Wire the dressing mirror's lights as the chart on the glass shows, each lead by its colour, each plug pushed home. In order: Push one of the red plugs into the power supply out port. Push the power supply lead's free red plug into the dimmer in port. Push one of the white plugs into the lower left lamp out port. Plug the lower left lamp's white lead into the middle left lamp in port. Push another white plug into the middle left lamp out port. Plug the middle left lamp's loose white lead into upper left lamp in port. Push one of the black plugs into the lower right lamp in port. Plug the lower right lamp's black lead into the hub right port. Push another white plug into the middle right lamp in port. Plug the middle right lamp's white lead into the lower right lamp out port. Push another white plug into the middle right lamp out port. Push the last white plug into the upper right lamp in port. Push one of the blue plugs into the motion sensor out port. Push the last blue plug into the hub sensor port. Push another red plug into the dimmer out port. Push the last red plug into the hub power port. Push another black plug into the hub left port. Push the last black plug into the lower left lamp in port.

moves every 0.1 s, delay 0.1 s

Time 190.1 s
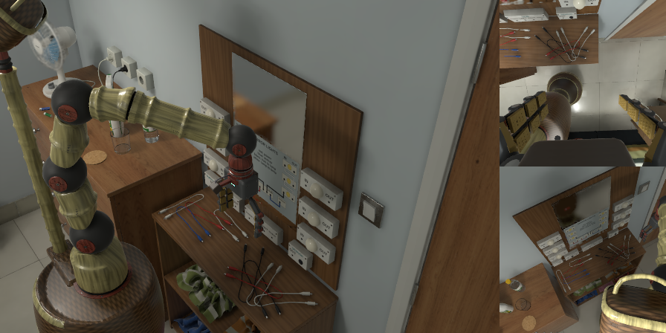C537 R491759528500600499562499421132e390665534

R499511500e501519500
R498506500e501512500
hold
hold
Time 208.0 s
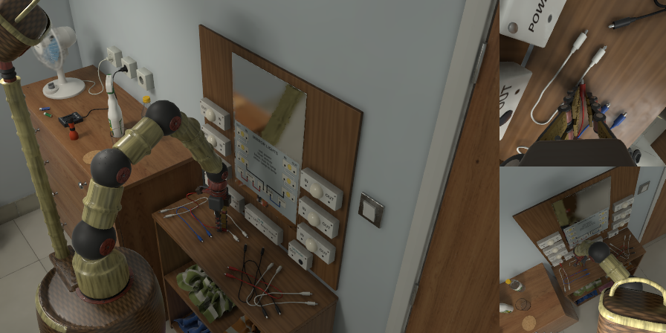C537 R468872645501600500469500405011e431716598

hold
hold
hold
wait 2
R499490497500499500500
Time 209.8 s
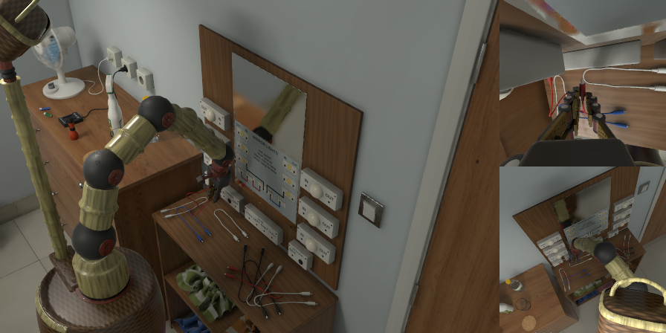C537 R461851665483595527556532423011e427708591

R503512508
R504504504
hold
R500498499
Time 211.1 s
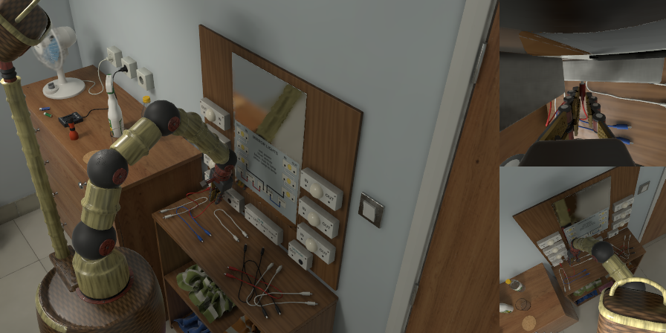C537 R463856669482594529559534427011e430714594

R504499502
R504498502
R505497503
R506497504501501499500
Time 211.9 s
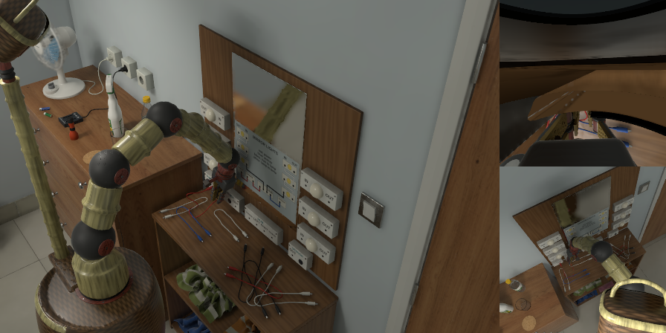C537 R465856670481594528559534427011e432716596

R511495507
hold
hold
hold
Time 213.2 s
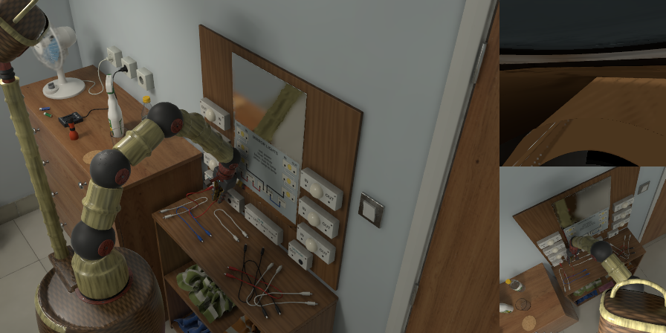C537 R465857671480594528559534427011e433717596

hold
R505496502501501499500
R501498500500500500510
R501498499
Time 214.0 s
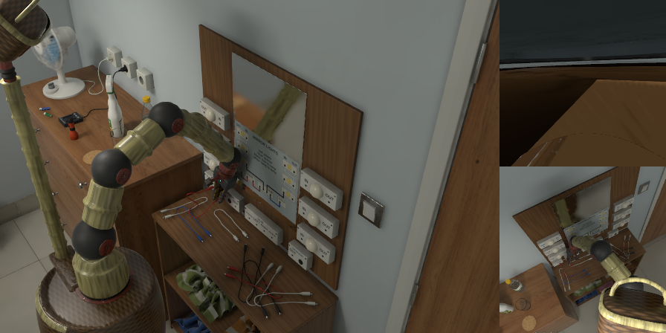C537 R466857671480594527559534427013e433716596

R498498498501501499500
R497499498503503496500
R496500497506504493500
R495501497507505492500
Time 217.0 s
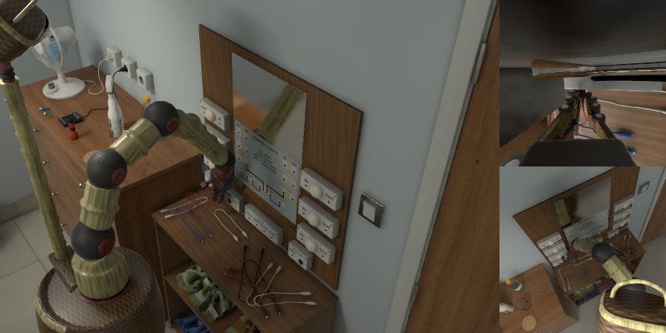C537 R465857671487594533558534426010e431715595

hold
R503497501501501499500
R501498499500500500500
R500498498
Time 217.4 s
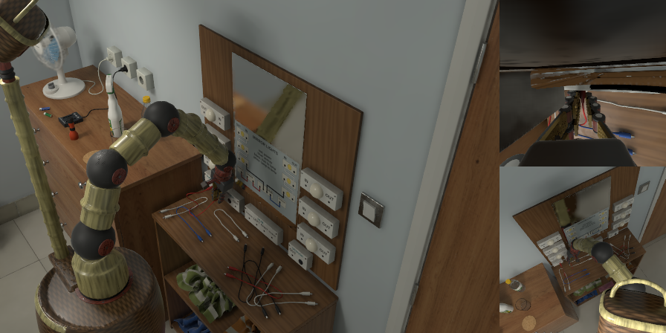C537 R465857671487594533559534426010e431715595

R499498498500501500514
hold
hold
hold
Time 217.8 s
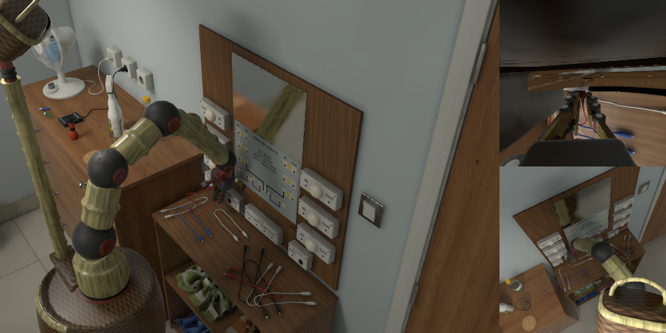C537 R465857671486594533558534426013e430714594

hold
hold
R499496498
R496487493500499499500
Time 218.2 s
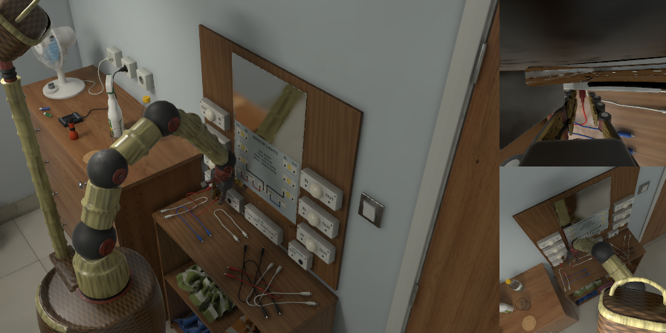C537 R465857671487594532558534426024e430714594

R492478488500497498500
R482474487501488496500
R472477489500479493506
R468484494500471490500
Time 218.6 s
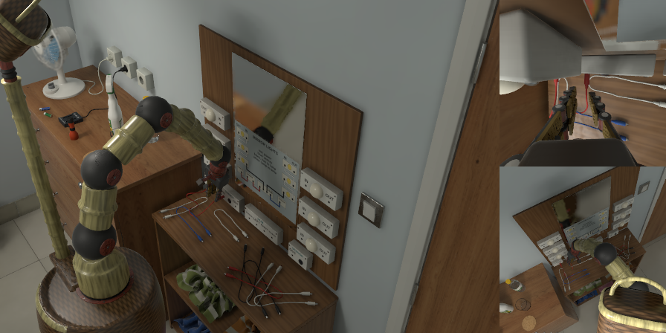C537 R459849667487594532568532434024e426708590

R469491499500466489500
R472495501499464490500
R474495502499464490500
R474495501500464491500
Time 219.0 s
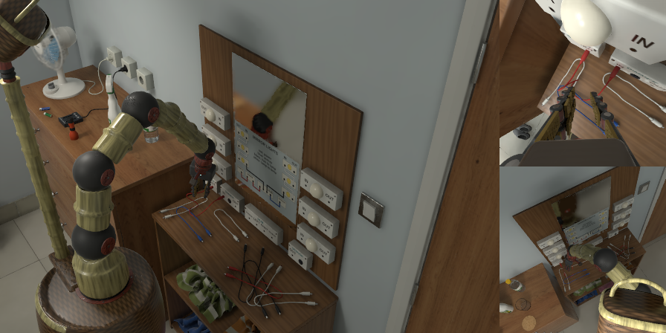C537 R447845667489596525595518476030e417703589

R473495500500463491500
R474494500500463492500
R475495501499462492500
R476496502499462493500
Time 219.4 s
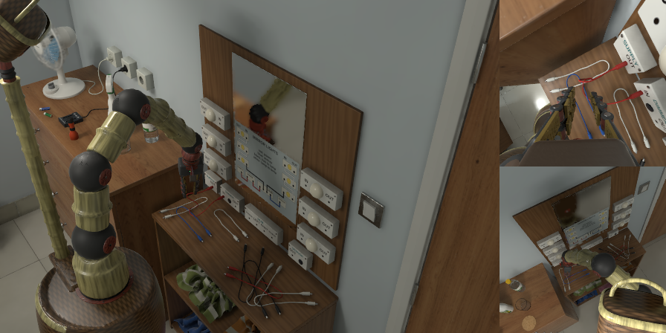C537 R435844668490598518595504530030e410702590

R477497502499462494500
R478498502500461494500
R480500502500461495500
R481503501499461496500
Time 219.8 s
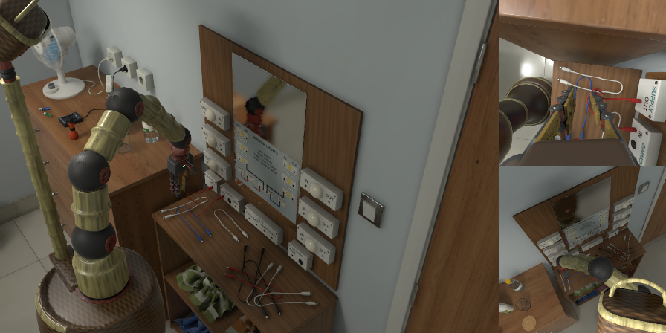C537 R426844670492599511563497578030e405702592

R482506501498461496500
R483510502498461497500
R484513502498461498500
R486517502499464498500
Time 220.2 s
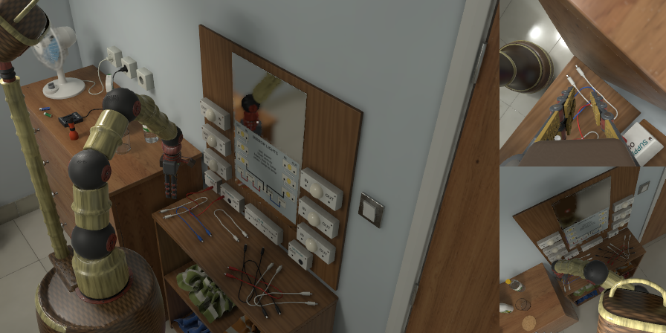C537 R418848671493600503508498600030e401704597

R487521502499469499500
R489524501499477500500
R492525501500485500500
R495522499500492500500
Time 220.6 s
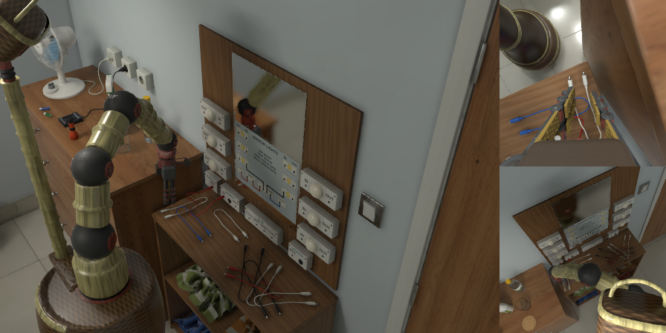C537 R413858672494600498467500594030e400711604

R497516499
R499507499
hold
hold
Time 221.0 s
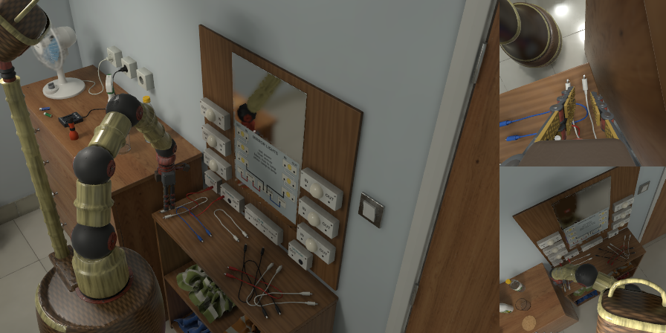C537 R412864673494600497463501593030e400716608

hold
R498503500502498501492
R497507501504496501500
R497511501504496501500
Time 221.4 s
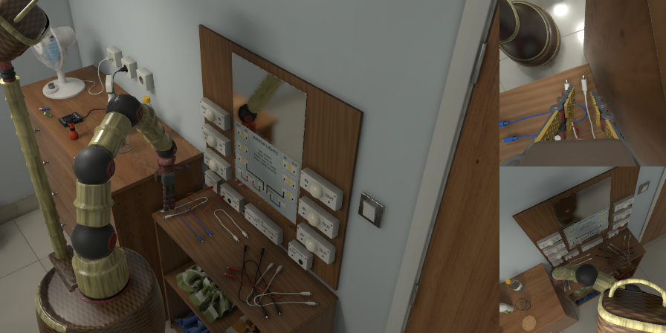C537 R412866673494600500460498592030e400716608

R498512500503497501500
R498512499
R499508500
R499503499
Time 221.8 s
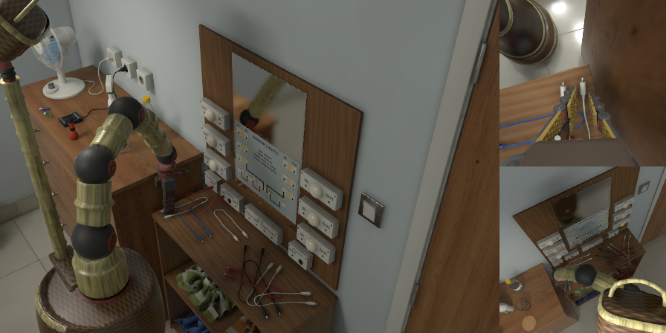C537 R411871674493600502458495591022e400719610

hold
R500499498500500500478
hold
hold
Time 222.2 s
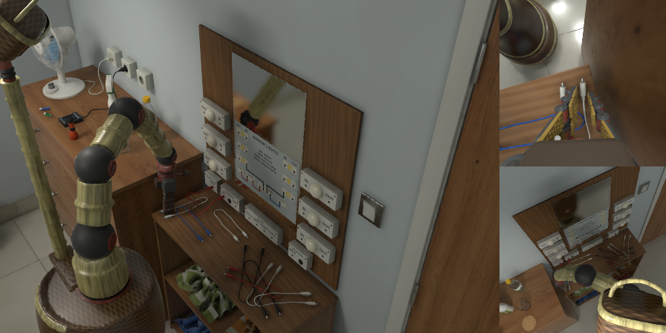C537 R411872673493600502458495591016e400720610

hold
hold
hold
hold
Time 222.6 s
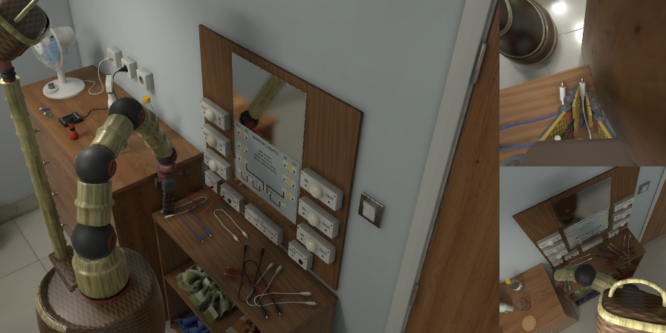C537 R411872674493600502458495591011e400720610

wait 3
R501487499
R505474499
R513460498500501500500
R520452496499503500500
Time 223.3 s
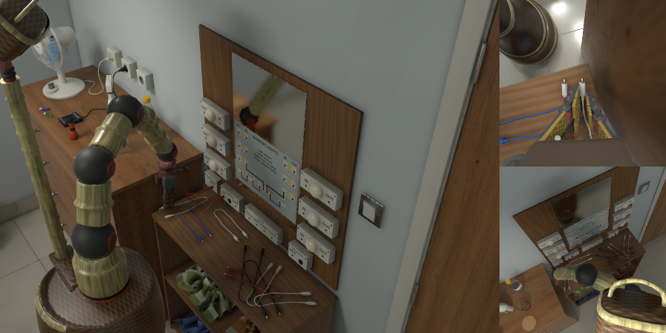C537 R412865673493600502458495591011e400717608

R526447496498505499500
R529447496497507498500
R530447497497510498500
R529447497496513497500
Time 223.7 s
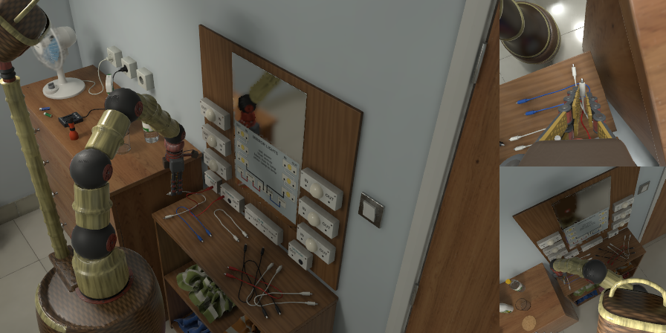C537 R424843672494600501466497594011e402706598

R527447497496515497500
R523447497496517496500
R520447497496519495500
R517448498495521494500
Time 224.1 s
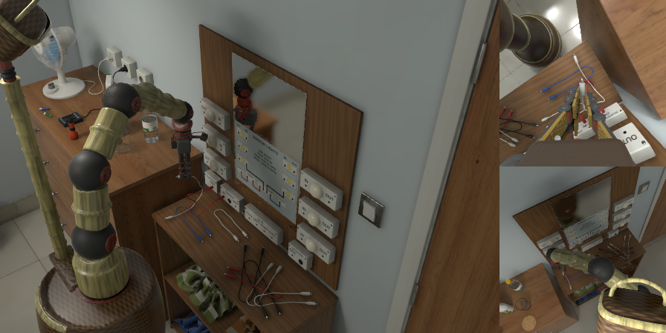C537 R435819671500600496493504600011e403696589

R515449499495523494500
R513450500496524493500
R511450499496525492500
R508450499496525492500
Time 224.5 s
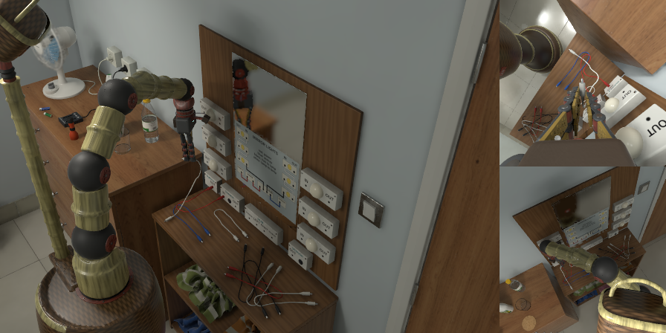C537 R441800671506599491523508597011e402692587

R507450499497526491500
R507452497498527490500
R507454494498528490500
R507457490498528489500
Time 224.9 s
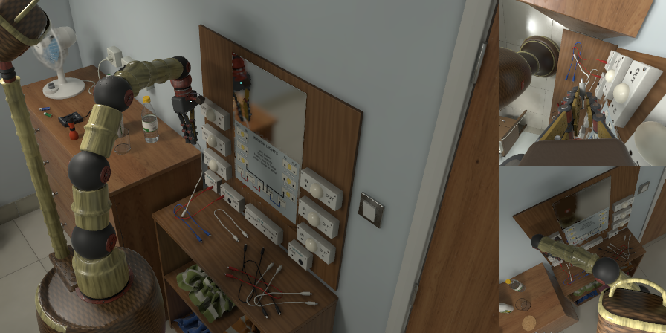C537 R444780670514598484560505580011e400689585

R510462483499529488500
R513467476500529487500
R518474468501528487500
R521482462501526487500
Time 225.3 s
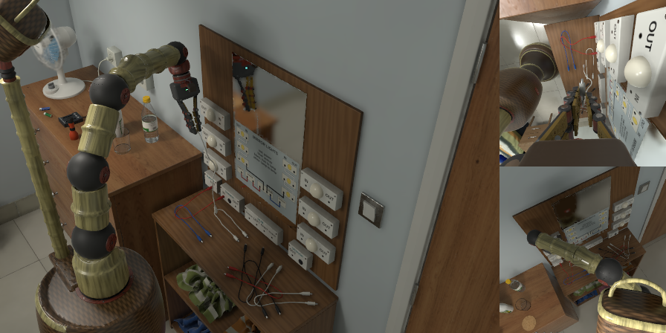C537 R449765663522594476587492548011e398686582

R523490458501525487500
R524496458502524487500
R524502458502524486500
R523508460503525485500
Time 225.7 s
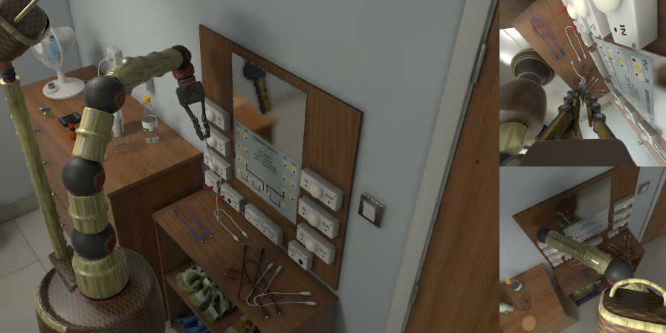C537 R458762645530591469595473513011e397682573

R520516465504526484500
R516523472505526483500
R508531484505526482500
R501537496506525482500
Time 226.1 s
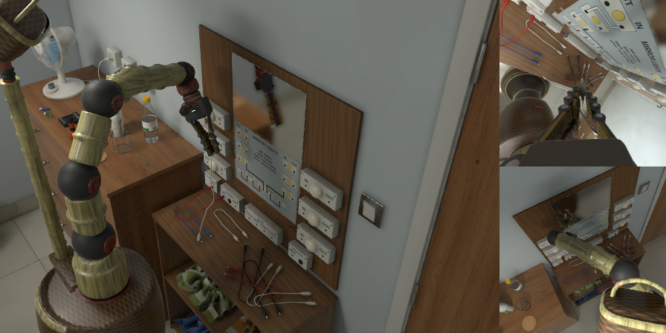C537 R466770632537585462584452475011e397682568

R495542509506522484500
R490544518506518486500
R485543526505514488500
R481540531504511490500
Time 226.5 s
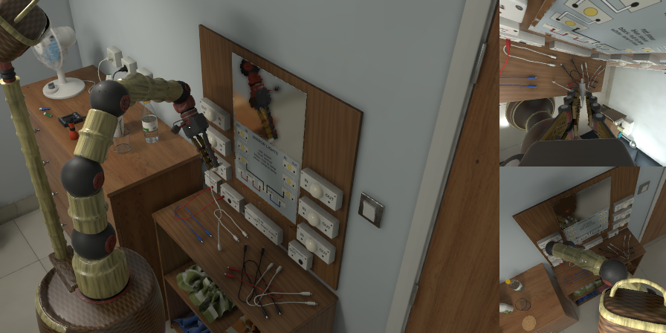C537 R464788638544578456559438448011e399688578

R479537536504508494500
R477536539503505497500
R475534541502502498500
R473532542
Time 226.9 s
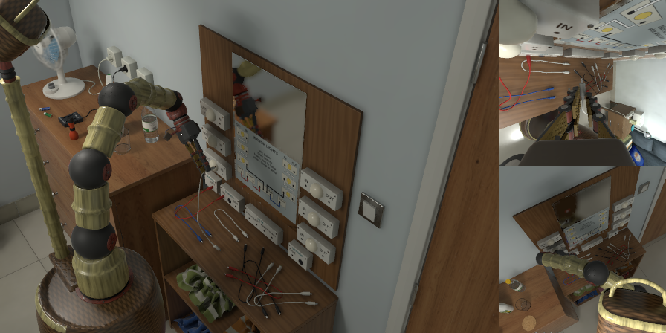C537 R455805655546576453547435440011e399700596

R472530542
R472530542
R474529541
R479526540501499501500
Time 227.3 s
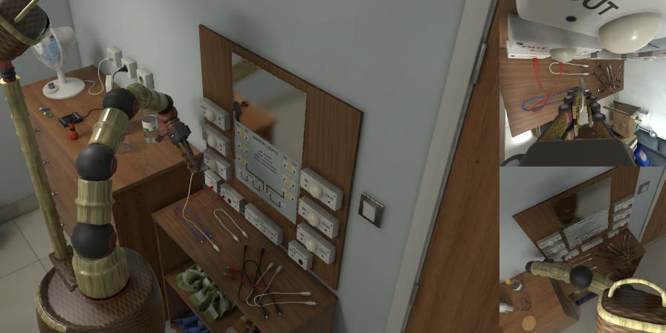C537 R443819674546575454546435440011e396714613

R489520537
R500513531
R508506522
R511501513
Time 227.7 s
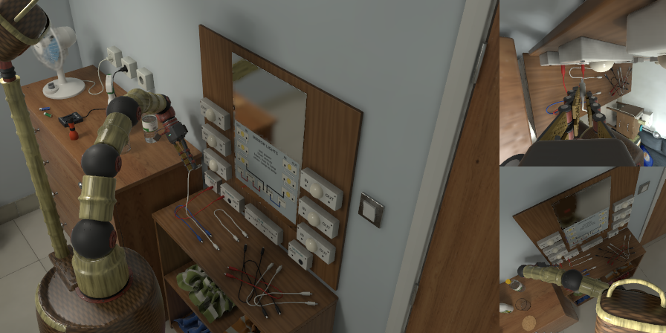C537 R440827689546576454546435440011e394728626

R508498506
hold
hold
hold
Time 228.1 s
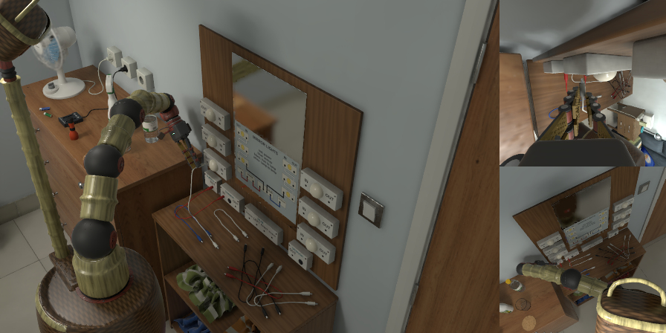C537 R442827692546576455547436440011e396732628

hold
hold
hold
R502498500
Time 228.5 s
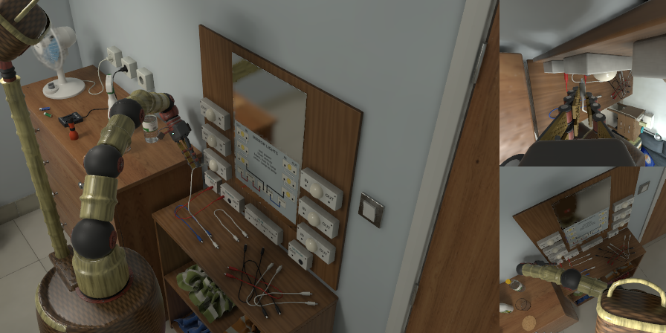C537 R442827692546576455547436440011e396732628

R503497501
R504498502500500501500
R504498502
R504498501
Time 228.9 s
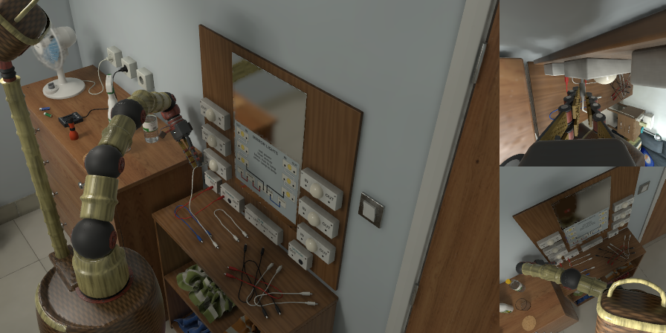C537 R444827693545577454548436440011e397732629

R504498501
R504498502
R505498502
R506497502501499499500
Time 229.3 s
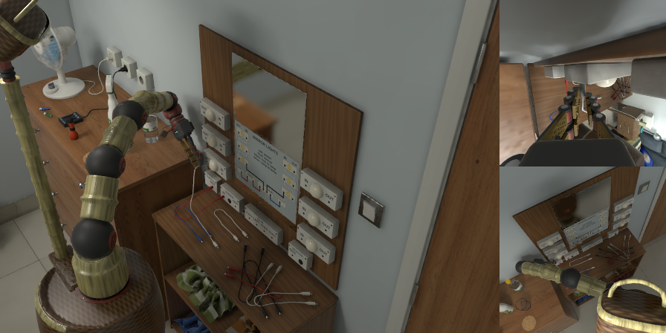C537 R445827694545577454547436440011e397734630

R507497503
R508497504
R508497504
hold
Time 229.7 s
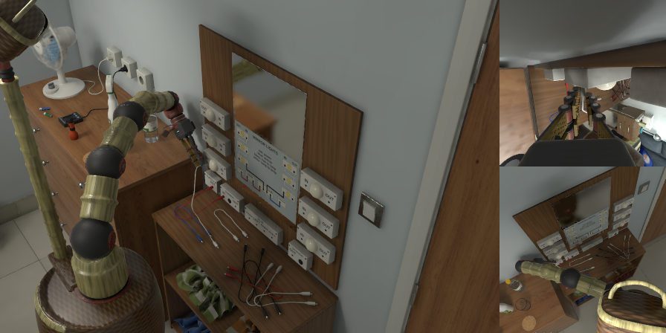C537 R446827695545576454548436440011e398735631

R505498502
hold
hold
R503498500501499499500
R500498499500500500500
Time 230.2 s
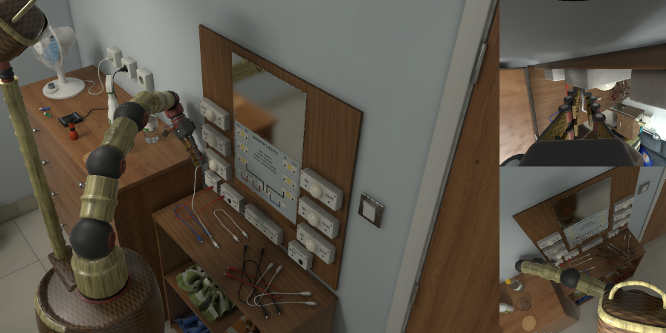C537 R446827695545576454548436440011e399736631

R499498498
R499498497501500500513
hold
hold
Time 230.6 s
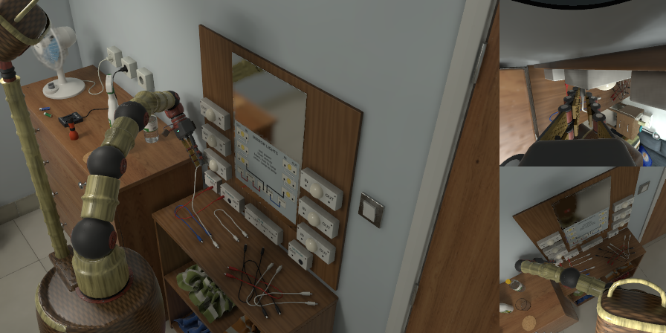C537 R446827695544577453548436440011e398735631

hold
R499497498500500500500
hold
R498496499
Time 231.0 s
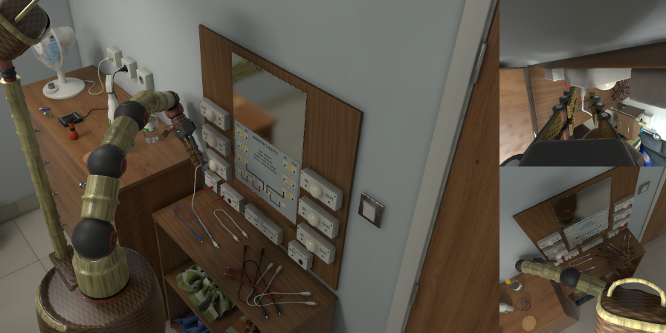C537 R446827695545577454548436440024e398735630

R492489499
R484481496501501500500
R479478483505505499500
R479482468509511497506
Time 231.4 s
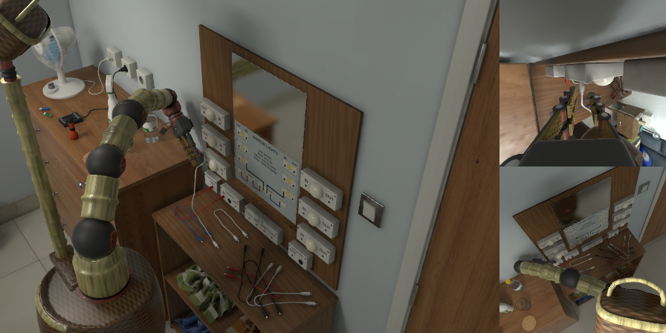C537 R441823694544577454547437438024e395728627

R486490459514517496500
R495499457517521497500
R502505458518524497500
R506508461517526498500
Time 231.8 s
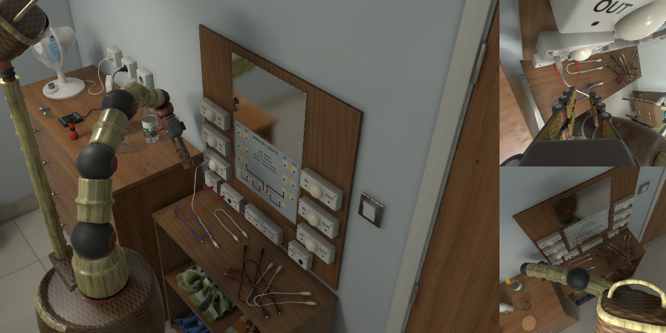C537 R436820680539583460529448419028e394715615

R509510463516526498500
R512512464516526499500
R514515464515526500500
R517516465514526500500
